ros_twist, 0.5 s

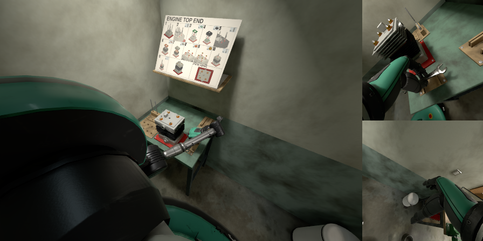R 378 -440 533, 0 0 -100, 100 0 0, 96, tips 15 -12 123, 21 106 124, 4 106 125, -13 107 122, -28 104 102. L 444 298 61, -1 3 -100, 16 -99 -4, 8, tips 15 -34 124, 23 -57 126, 5 -57 125, -10 -43 56, -22 -42 51. Base. Head 43 45. Camera 60 55 680, 52 48 -71, 68 -73 0

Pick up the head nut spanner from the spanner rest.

right_twist: {linear: {x: 0.000, y: 0.000, z: 0.000}, angular: {x: 0.00, y: 0.00, z: 0.00}}
right_gripper: {position: 0.096}
right_thumb: {thumb_x: 0.000, thumb_y: 0.000, thumb_z: 0.000}
right_index: {index_x: 0.000, index_y: 0.000, index_z: 0.000}
right_middle: {middle_x: 0.000, middle_y: 0.000, middle_z: 0.000}
right_ring: {ring_x: 0.000, ring_y: 0.000, ring_z: 0.000}
right_little: {little_x: 0.000, little_y: 0.000, little_z: 0.000}
left_twist: {linear: {x: -0.073, y: 0.011, z: 0.119}, angular: {x: -0.03, y: -0.21, z: -0.36}}
left_gripper: {position: 0.000}
left_thumb: {thumb_x: 0.000, thumb_y: 0.000, thumb_z: 0.000}
left_index: {index_x: 0.000, index_y: 0.000, index_z: 0.000}
left_middle: {middle_x: 0.000, middle_y: 0.000, middle_z: 0.000}
left_ring: {ring_x: 0.000, ring_y: 0.000, ring_z: 0.000}
left_little: {little_x: 0.000, little_y: 0.000, little_z: 0.000}
cmd_vel: {linear: {x: 0.000, y: 0.000}, angular: {z: 0.000}}
head: {pan: 0.00, tilt: 0.00}
